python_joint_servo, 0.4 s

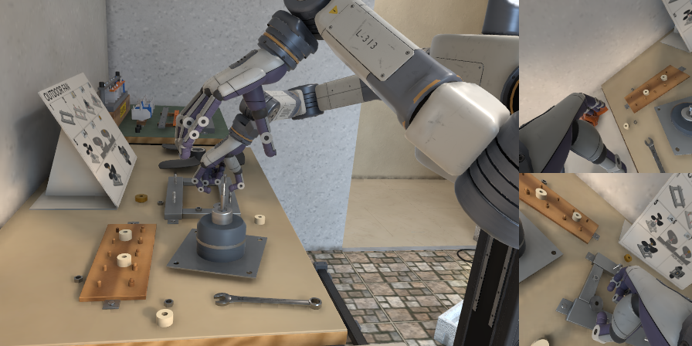R joints 61 47 -69 112 43 -84 67, 545 -191 47, -12 0 -99, 99 -12 -12, 25, tips 17 19 106, 16 74 108, 6 44 74, -10 40 66, -22 39 60. L joints 79 44 -56 111 58 -98 54, 567 186 258, 0 0 -100, -100 0 0, 96, tips 15 12 123, 21 -106 124, 4 -106 125, -13 -107 122, -28 -104 102. Torso joints 662. Base. Camera 625 777 414, -16 -94 -31, -99 15 6
right.servo_j([1.057, 0.820, -1.208, 1.948, 0.756, -1.466, 1.161])
right.gripper.move(0.025)
right.move_thumb(0.017, 0.019, 0.106)
right.move_index(0.016, 0.074, 0.108)
right.move_middle(0.006, 0.044, 0.074)
right.move_ring(-0.010, 0.040, 0.066)
right.move_little(-0.022, 0.039, 0.060)
left.servo_j([1.374, 0.767, -0.970, 1.933, 1.018, -1.714, 0.943])
left.gripper.move(0.096)
left.move_thumb(0.015, 0.012, 0.123)
left.move_index(0.021, -0.106, 0.124)
left.move_middle(0.004, -0.106, 0.125)
left.move_ring(-0.013, -0.107, 0.122)
left.move_little(-0.028, -0.104, 0.102)
torso.move(0.662)
base.move(0.000, 0.000, 0.000)

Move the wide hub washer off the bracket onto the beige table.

right.servo_j([1.032, 0.821, -1.218, 1.940, 0.730, -1.442, 1.167])
right.move_ring(-0.010, 0.040, 0.067)
right.move_little(-0.021, 0.039, 0.060)
